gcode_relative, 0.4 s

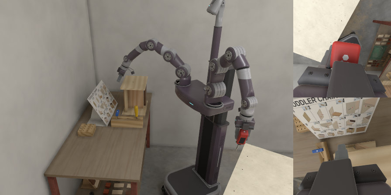R 450 -616 1108, 36 -21 -91, -50 -87 1, 0. L 90 480 1106, 0 0 -100, 77 -64 0, 46. Base. Camera 1039 1223 1908, -38 -81 -45, -90 43 0

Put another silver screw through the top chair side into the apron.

T1 G91 G1 X1.0 Y0.6 Z-0.1 A-0.1 B0.2 C0.0 S0.0
T2 G91 G1 X1.0 Y0.6 Z-0.3 A0.0 B0.0 C0.0 S35.8
M100 (base) 101.7 47.9 -0.1
